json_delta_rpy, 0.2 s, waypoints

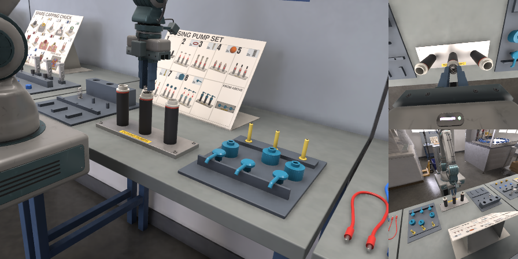R 414 -53 140, 0 0 -100, -2 -100 0, 17. Base. Camera -199 -610 339, 78 51 -36, 57 -82 8

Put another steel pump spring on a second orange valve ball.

{"arm": {"position": {"x": -0.4, "y": 0.1, "z": -6.5}, "rotation": {"roll": 0.3, "pitch": -0.2, "yaw": 0.5}, "grip": 0.11}, "base": {"forward": 0.4, "left": -0.1, "turn_left": 0.0}}
